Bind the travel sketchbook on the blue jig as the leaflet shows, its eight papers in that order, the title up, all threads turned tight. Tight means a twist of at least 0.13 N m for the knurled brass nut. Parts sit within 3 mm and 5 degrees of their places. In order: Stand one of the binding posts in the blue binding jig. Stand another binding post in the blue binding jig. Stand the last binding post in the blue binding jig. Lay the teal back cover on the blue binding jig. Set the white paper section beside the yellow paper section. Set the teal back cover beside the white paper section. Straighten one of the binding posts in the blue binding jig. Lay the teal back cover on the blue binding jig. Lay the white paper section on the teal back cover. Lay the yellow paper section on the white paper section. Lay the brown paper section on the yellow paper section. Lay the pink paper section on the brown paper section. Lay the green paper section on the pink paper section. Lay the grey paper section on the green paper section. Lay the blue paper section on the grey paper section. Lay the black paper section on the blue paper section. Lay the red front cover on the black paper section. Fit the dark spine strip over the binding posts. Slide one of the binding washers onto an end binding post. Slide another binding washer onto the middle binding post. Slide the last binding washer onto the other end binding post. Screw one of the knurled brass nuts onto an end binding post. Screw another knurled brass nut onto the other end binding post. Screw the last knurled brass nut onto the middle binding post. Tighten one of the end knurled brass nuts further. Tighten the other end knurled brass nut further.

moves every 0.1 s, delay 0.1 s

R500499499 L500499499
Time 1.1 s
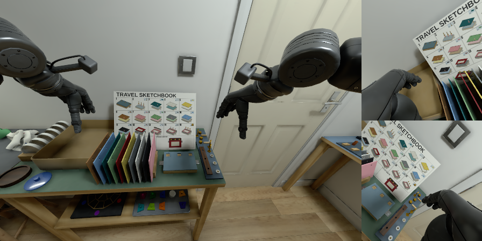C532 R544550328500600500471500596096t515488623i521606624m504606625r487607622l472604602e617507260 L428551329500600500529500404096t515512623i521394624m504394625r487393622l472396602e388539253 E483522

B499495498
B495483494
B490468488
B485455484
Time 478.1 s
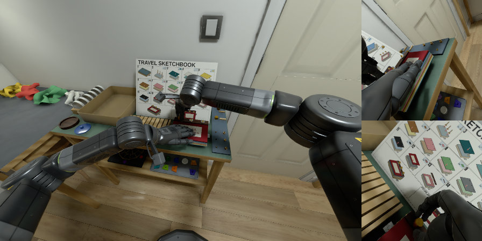C543 R500593355496600499472500596021t513528624i524564625m506564624r490543557l478541552e578545295 L495604319509599508423512438030t556396575i527357597m504347602r482355598l460377585e400585282 E504533

R501498500502451501500l500499503
R501499500502452501500t501500500r499500503l500500502
R500499500502453501500r500500502
R500500500503452501500r500500502l500500502
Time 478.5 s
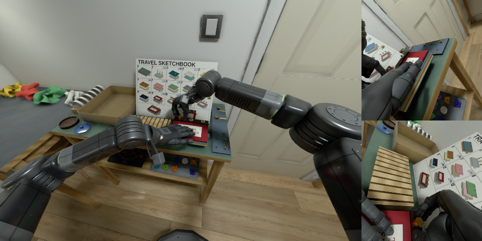C543 R501592355496600499420497560022t514528624i524565625m506565625r490541563l478540556e584550294 L495604318509599508423512438030t556396575i527357597m504347602r482355598l460377585e400585282 E504533

R500500500503451501500 Lm501521519
R500500499503457501500r500500502l500500502
R500500498502472501500r500499501
R501499499501488500500l501500501 Lm501521518
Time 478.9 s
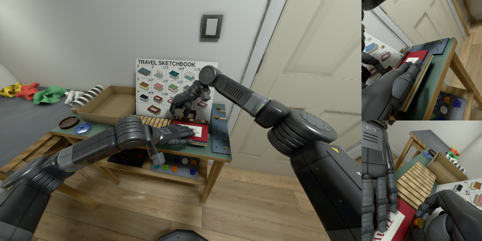C543 R500593355495600499400495506022t515528624i524565625m506565625r490541566l478540558e574556296 L495604318509599508423512438030t556396575i527357597m505346602r482355598l460377585e400585282 E504533

hold
R501499500l501499501
Lm500521518
hold
R501500500t500501500i500499500m500498500
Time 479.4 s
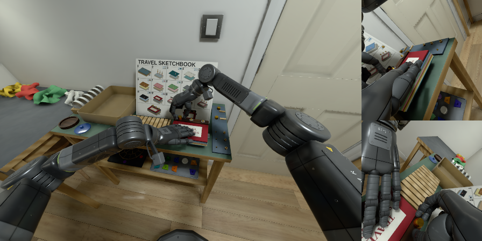C543 R500593355495600499400495501022t515528624i524565625m506565625r490540566l479539560e571556297 L495604318509599508423512438030t556396575i527357597m505347602r482355598l460377585e400585282 E504533

R502500500t500505500i500495500m500495500
Rm500495500 Lm500521517
Rt500505500i500495500m500495500
Rt500504500i499500500m500500499
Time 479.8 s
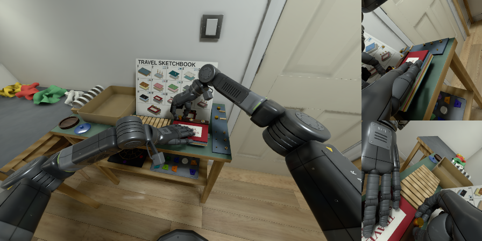C543 R501593355495600500400495501015t515532624i524562626m506561626r490540566l479539560e571556297 L495604318509599508423512438030t556396575i527357597m504347602r482355598l460377585e400585282 E504533

Rt500501499i499498499m500498499
Rt501511496i499493498m500493497r500501498l500501498 Lm500521518
Rt502520492i498487496m499488495r500500497l500500497
R501499500500502500500t503525490i498485495m499486494
R501499500500515499500r500500497l501500497e515496497
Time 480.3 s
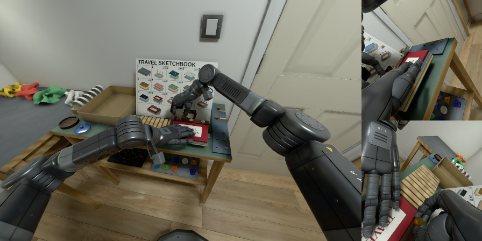C543 R501593355495600499400495501010t515535623i524560626m506559625r490540564l479539558e571556297 L495604318509599508423512438030t556396575i527357597m504347601r482355598l460377585e400585282 E504533

R501499500499533499500r500500497
R501498499498545500500r500500497l501501498e536485491
R501499499498548501500m500489495r500500497l500500498 Lm500521519
R501499499498547501500
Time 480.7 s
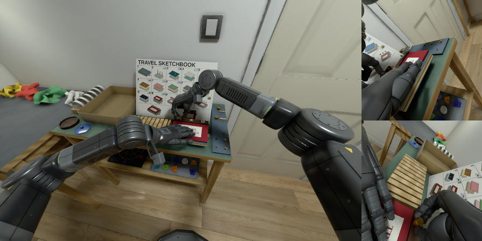C543 R501593355496600500409497542008t512536623i525559625m506558625r491540560l479540555e580554295 L495604319509599508423512438030t556396575i527357597m504347601r482355598l460377585e400585282 E504533

R500499500498540501500t507523491r500501497l500500498
R500498500499530501500t507515495i497491497m499492497l500501498
R501498500499521500500e497498501 Lm500521518
R501498500499517500500t508519493i497490496m499491495r499501499l500501499
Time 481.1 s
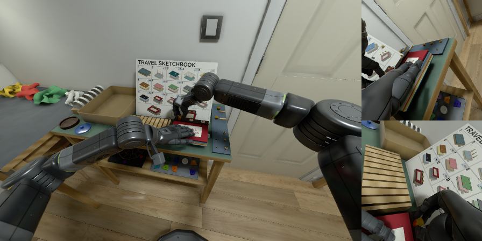C543 R501593355495600500438497579009t512535623i525559625m506559625r491541557l479540552e584547294 L495604319509599508423512438030t556396575i527357597m504346602r482355598l460377585e400586282 E504533

R501499500499517500500t508522491i496488495m500490494l500501499
R501499500499517500500t508524490i496487495m500489495r499501499
R501498500499517500500r500501499l500501499
R501499499500495500500r500502499 Lm501521518
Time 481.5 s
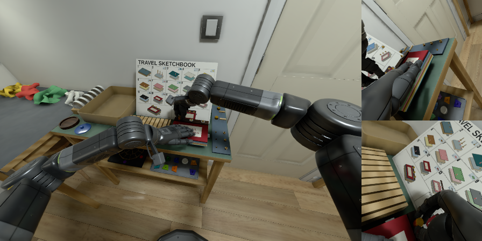C543 R501593355495600500457498590009t513535623i524559625m506558625r490542556l478541551e583547294 L495604319509599508423512438030t556396575i527357597m504347602r482355598l460377585e400586282 E504533

Rt508524490
hold
hold
hold
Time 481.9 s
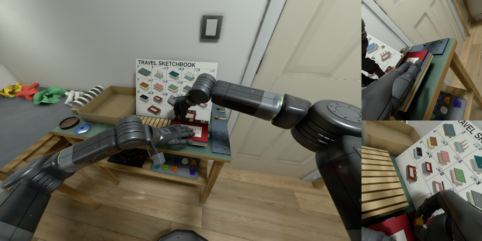C543 R501593355495600500450498587009t515535624i524560626m506558625r490543556l478542551e584547294 L495604319509599508423512438030t556396575i527357597m505347602r482355598l460377585e400586282 E504533

Rt503514495i498492497m500495497 Lm500521517
Rt500501500i500499500m500499500
Rt500499500i500501500m500501500
R500499500500497500500
R500500500501483500500t501500500i500501500m500501500 Lm500522518
R500500500502467500500t500499500i500501500m500501500
R501500500502455500500t500496500i500504500m500505500
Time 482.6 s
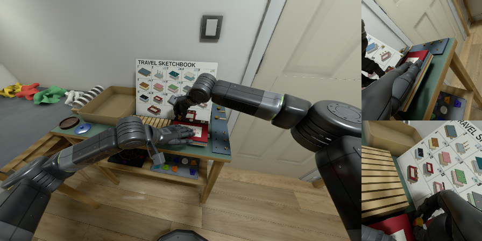C543 R501593355496600500445498583013t515533624i524562626m506559625r490543556l478542551e584548294 L495604319509599508423512438030t556396575i527357597m504347602r482355598l460377585e400586282 E504533

R501499500502452500500t500496499 Lm500522519
R500499500502452500500m500505500
R500499500503455501500t500499500m500502500r500499502l500499501
R500500499502469501500i499500500r500496504l501497503
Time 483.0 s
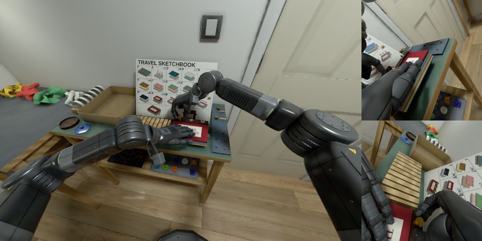C543 R501593355496600499407496538021t515529623i524566626m506564625r490543556l478542551e580555295 L495604319509599508423512438030t556396575i527357597m504347602r482355598l460377585e400586282 E504533

Rt500500501i499499499r500499505l500499504
Rr500499503l500499503 Lm500522519
Rr500500502l500500502
Rr500500502l500500502
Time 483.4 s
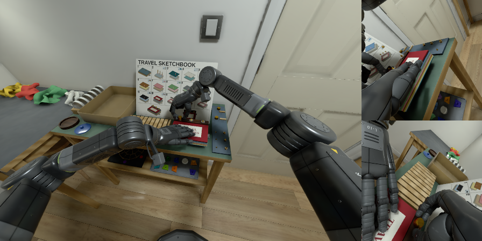C543 R501593355495600500401495511021t514529624i523565625m506565625r490541561l478540555e575557296 L495604318509599508423512438030t556396575i527357597m504347602r482355598l460377585e400586282 E504533

Rr500500502l501500502
Rt501501500i500498500m501498500r500500505l501499504 Lm501522519
Rt501504500i500496500m501496500
Rm500496500
Rt500504500i500496500m500495500
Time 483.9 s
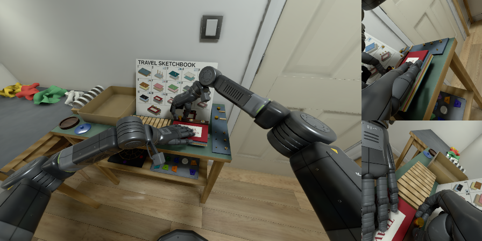C543 R501593355495600500401495512017t515531624i524563625m507563625r490540566l479539559e574557296 L495604319509599508423512438030t556396575i527357597m504347602r482355598l460377585e400586282 E504533

Rt500504500i500501500m500501500
Rm500501500
Rt500505498i500497499m500496498r500500499
Rt501515494i499491497m499489496r500500497l500501498
Rt503525489i498485495m499485493l501500497
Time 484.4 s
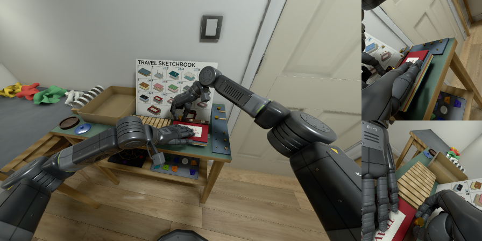C543 R501593355495600500401495512013t515534624i524562625m506562625r490541566l479539559e574557296 L495604319509599508423512438030t556396575i527357597m504347602r482355598l460377585e400586282 E504533

R500499500t503526489i498486495m499485493r500500497l501500497
R500499500500503500500r500500497l501501497
R500499500500518500500r500500497l501500497e516494497
R501499499499534500500i497488496m500488494r500500497l500500498
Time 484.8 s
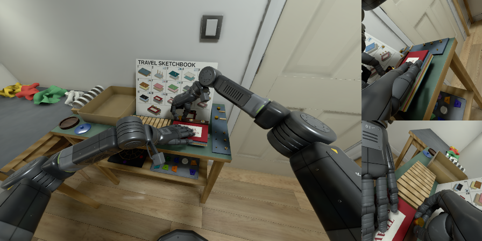C543 R500593355495600500401496514010t515535623i525560624m506559624r490541562l479540555e575557296 L495604319509599508423512438030t556396575i527357597m505347602r482355598l460377585e400586282 E504533

R501499499498545500500r500500497l500500498
R500499499498548501500
R500499499498548501500t508525489m498486494r500501497l500501498e509484497 Lm500522518
R501498501499535501500
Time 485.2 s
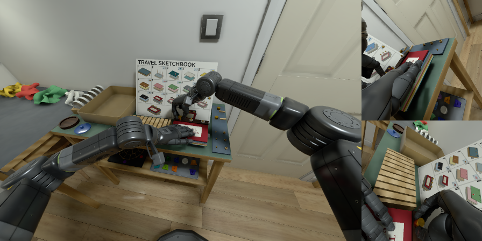C543 R500593355496600500424497565009t510536623i524558624m507561625r490540559l479540553e584552294 L495604319509599508423512438030t556396575i527357597m505346602r482355598l460377585e400586282 E504533

R501498501499519501500t511521492i498493497m499487494
Rt511518494i498494498m500489496r499501499l500501499 Lm500522518
Rt511521492i497492497m500488495
Rt510525490i497490496m500487494r499501499l500501499
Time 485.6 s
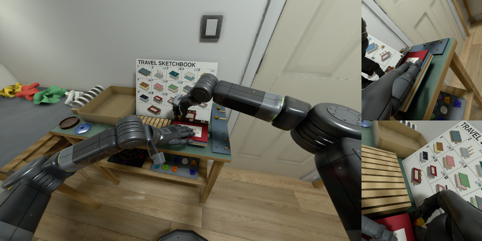C543 R500593355495600500441497581010t512535623i524559625m506560625r490542557l478541551e584549294 L495604319509599508423512438030t556396575i527357597m504347602r482355598l460377585e400586282 E504533

Rt509527488i497488495r500501499
Rt508525489i498488495
Rt504513496i499494498m499494497
Rt499500500i499500500m499500500r500499500
R500499500t500499500i499501500m499501500
Rt500501500i499500500m500499500 Lm501521518
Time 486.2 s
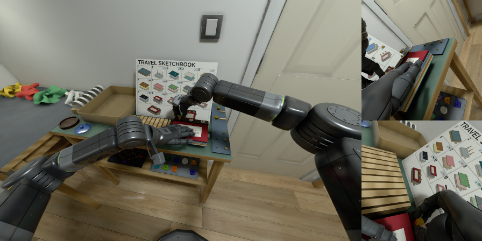C543 R500593355495600500441497581011t513534624i525560625m506560625r490542556l478542551e584549294 L495604319509599509423512438030t556396575i527357597m504347602r482355598l460377585e400586282 E504533

R501499500500490500500t501501500i499500500m500500499
R501499499501473499500t501500500i500501500m500502500
R501500500502460500500t501497499i500504500m500505500
R500500500502454500500m500505500
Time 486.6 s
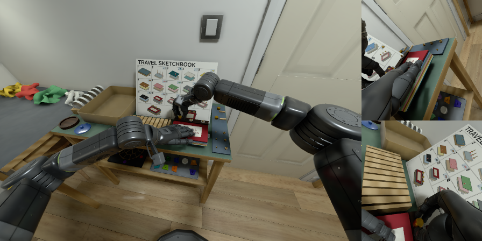C543 R501593355495600500431497572014t513532624i524562625m506561625r490542556l478542551e584551294 L495604319509599508423512438030t556396575i527357597m504347602r482355598l460377585e400586282 E504533

R500499500502452500500m500502500r500500501l500500501
R500499500503457500500t501498500r500498503l500499503
R500499499502473501500t501499501r500499505l501497504
Rt501499501l501498505
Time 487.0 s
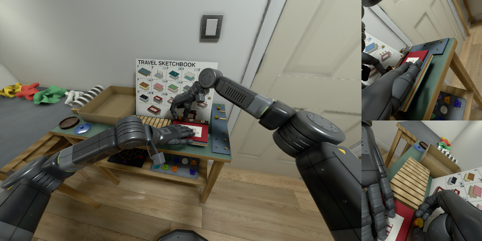C543 R500593355495600499402496521021t514529623i524565625m506565625r490541557l478541552e576557296 L495604318509599508423512438030t556396575i527357597m505347602r482355598l460377585e400585282 E504533

Rm500501500r500500503l500499503
Rr500501504l500500502
Rl500500502 Lm500522519
R501500500r500501503
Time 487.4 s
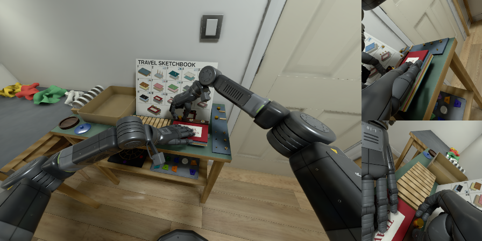C543 R500593355495600500401495511022t514528624i524565625m506565625r490540562l478539556e574557296 L495604318509599508423512438030t556396575i527357597m505347602r482355598l460377585e400586282 E504533

Rr500500502l501500502
R502500501l501500502
Rr500499501
R501500500
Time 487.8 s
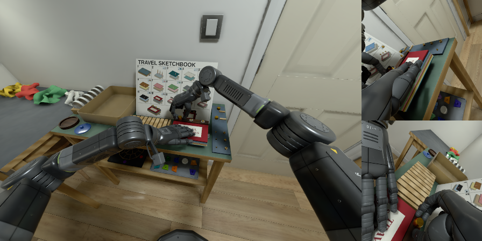C543 R501593356495600500401495512022t515528624i524565625m506566625r490541566l479539559e574557296 L495604318509599508423512438030t556396575i527357597m504347602r482355598l460377585e400586282 E504533

Lm500522519
hold
Rt501500500
hold
R500499499t501501500i500499500m500499500
R500499498t500504500i500495500m500496500
hold
Rt500504500i500495500m500496500
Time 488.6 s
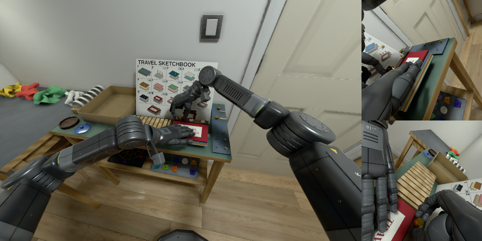C543 R500593355495600500401495512018t515531624i524563625m506563625r490540566l479539560e574557296 L495604318509599508423512438030t556396575i527357597m504347602r482355598l460377585e400586282 E504533

Rt500504500i500495500m500496500
Rt500499500i499500500m501496500
Rt500503499i499498499m500499499
Rt502515495i498492497m500494497r500500498l500500498
Rt502522492i498488496m499491495r500500497
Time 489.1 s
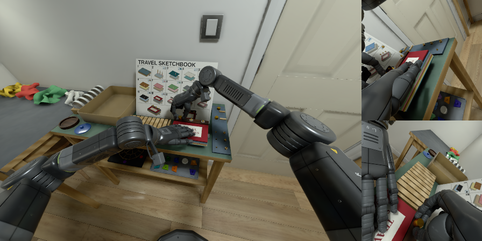C543 R500593355495600500401495512014t515532624i524561626m506561626r490540566l479539560e575557296 L495604318509599508423512438030t556396575i527357597m504346602r482355598l460377585e400586282 E504533

Rt502520493l501500497
R501499500500501500500r500500497
R501499500500514500500r500500497l501501497
R501499500499531500500r500500497
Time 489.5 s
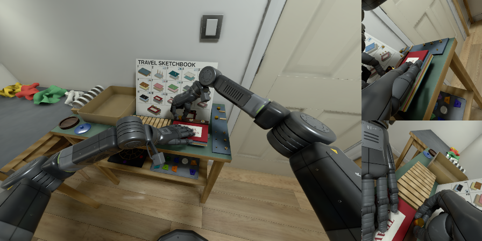C543 R500593355495600500401495512010t515534624i524560625m506560624r490540563l479539557e575557296 L495604318509599508423512438030t556396575i527357597m504347602r482355598l460377585e400586282 E504533

R501499500498543500500t503521492i498488496m500491496r500500497l500500498e528486493
R501499500498547500500t505523491i498487495m500490496r500500497l500500498
R500498500498548500500t507526489i497486494m500488494l500500498
R500498500498547501500t508526489m500487494r500501498l500501498
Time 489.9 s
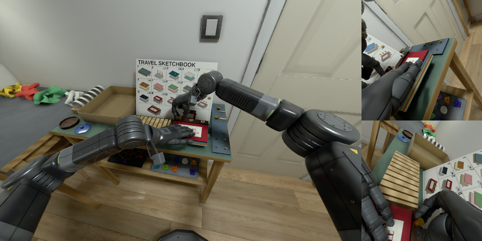C543 R500593355496600500417497555009t511535623i525558625m506560624r490540559l479540554e583553294 L495604319509599508423512438030t556396575i527357597m504347602r482355598l460377585e400586282 E504533

R501498501499535501500t510526489
R501498501t511526489l500501499
R501498501500505500500t512526489r499501499l500501499
hold
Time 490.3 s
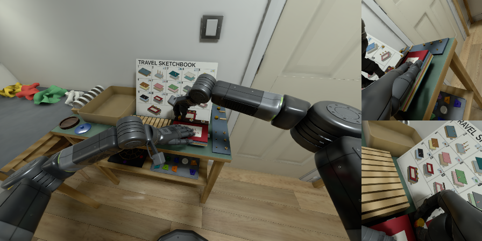C543 R500593355495600500450497586009t509535623i524557624m507560625r491541557l479541552e584548294 L495604319509599508423512438030t556396575i527357597m504346602r482355598l460377585e400586282 E504533

Rt513527488m498486493r499501499l500501499
R501499500
hold
R501499500t513527488i497488495m500487494r500502499
